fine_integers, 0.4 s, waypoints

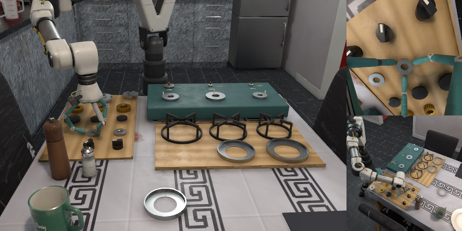R 518 -553 -7, 0 0 -100, -100 -4 0, 48, tips 0 -30 168, 27 15 168, -26 15 168. Base. Camera 1468 -867 549, -75 50 -44, 56 83 1
51780,-55268,-676,-22678,21703,-22,4790,0,-3030,16761,2670,1478,16755,-2606,1533,16761,0,0,0

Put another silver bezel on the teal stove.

51738,-55223,-1341,-22614,21880,-41,4781,0,-2923,16746,2523,1434,16752,-2511,1432,16757,-42,16,-1
